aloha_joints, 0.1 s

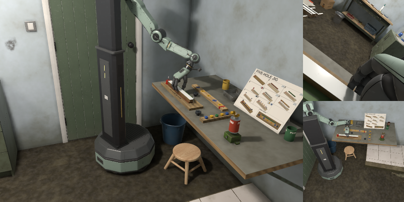R joints 70 36 37 -28 -99 133, 153 -521 54, -1 1 -100, -93 37 1, 28, tips 20 31 149, 30 78 149, 8 78 149, -14 52 67. Torso joints 828. Base. Camera -1307 -1752 854, 62 66 -43, 73 -68 2
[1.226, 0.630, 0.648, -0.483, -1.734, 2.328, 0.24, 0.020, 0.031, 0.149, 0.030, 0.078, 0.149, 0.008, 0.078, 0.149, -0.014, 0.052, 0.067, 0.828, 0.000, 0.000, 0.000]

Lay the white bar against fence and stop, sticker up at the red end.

[1.225, 0.634, 0.636, -0.483, -1.730, 2.331, 0.25, 0.020, 0.030, 0.149, 0.031, 0.079, 0.149, 0.008, 0.079, 0.149, -0.013, 0.052, 0.067, 0.827, 0.000, 0.000, 0.001]
